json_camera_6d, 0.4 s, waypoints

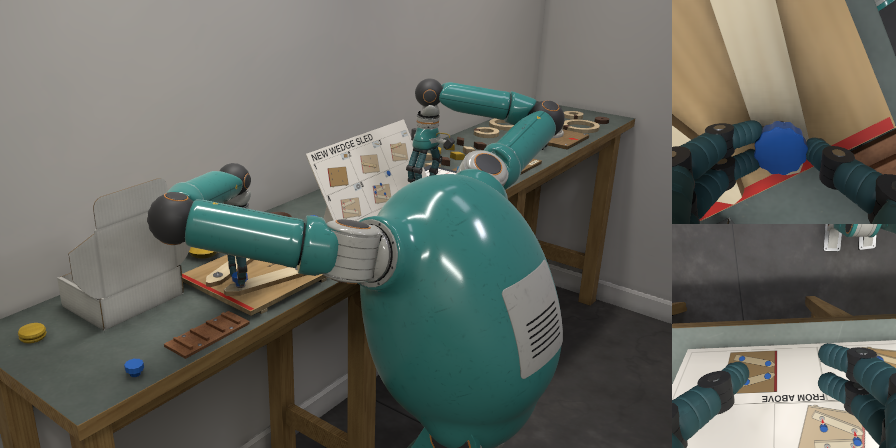R 238 -119 2022, 0 92 40, -65 31 -70, 49, tips 0 -34 146, 12 32 147, -12 32 147. L -222 118 1747, 1 92 39, 27 38 -89, 28, tips 0 22 145, 12 -23 146, -12 -23 146. Base. Camera 865, 0 -92 -40
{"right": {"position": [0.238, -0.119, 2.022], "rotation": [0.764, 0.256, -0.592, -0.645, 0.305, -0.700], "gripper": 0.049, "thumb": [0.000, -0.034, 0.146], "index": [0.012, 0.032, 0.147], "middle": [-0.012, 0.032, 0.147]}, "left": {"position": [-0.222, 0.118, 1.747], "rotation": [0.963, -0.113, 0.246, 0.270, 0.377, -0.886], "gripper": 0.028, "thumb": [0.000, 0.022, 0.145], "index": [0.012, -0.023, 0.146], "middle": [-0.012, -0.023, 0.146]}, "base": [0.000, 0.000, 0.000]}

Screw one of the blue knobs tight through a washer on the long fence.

{"right": {"position": [0.238, -0.119, 2.022], "rotation": [0.764, 0.255, -0.592, -0.645, 0.306, -0.700], "gripper": 0.049, "thumb": [0.000, -0.033, 0.146], "index": [0.012, 0.033, 0.147], "middle": [-0.012, 0.033, 0.147]}, "left": {"position": [-0.223, 0.118, 1.746], "rotation": [0.995, 0.030, -0.094, -0.098, 0.391, -0.915], "gripper": 0.031, "thumb": [0.000, 0.024, 0.145], "index": [0.012, -0.025, 0.146], "middle": [-0.012, -0.025, 0.146]}, "base": [0.000, 0.000, 0.000]}
